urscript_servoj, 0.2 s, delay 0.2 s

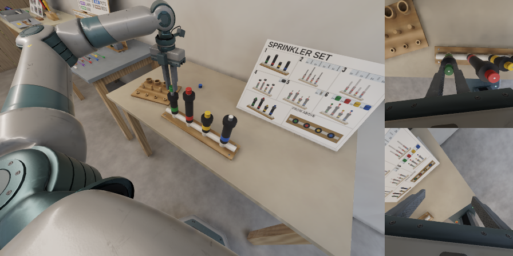R joints 142 40 -128 82 -53 96 -93, 603 -347 418, 0 0 -100, -83 -55 0, 128. L joints 99 61 -88 106 97 -98 46, 565 382 196, 0 0 -100, 0 -100 0, 24. Torso joints 651. Base. Camera 123 37 571, 56 31 -77, 48 -88 0
servoj([2.4789, 0.6985, -2.2343, 1.4348, -0.9332, 1.6680, -1.6195]) # right
rq_move(0) # right
servoj([1.7328, 1.0594, -1.5423, 1.8468, 1.6932, -1.7099, 0.8000]) # left
rq_move(208) # left
set_torso([0.651])
set_base([0.000, 0.000, 0.0000])

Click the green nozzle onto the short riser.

servoj([1.7211, 1.0607, -1.5451, 1.8504, 1.6844, -1.6991, 0.8011]) # left
rq_move(227) # left
set_base([0.000, 0.000, -0.0002])
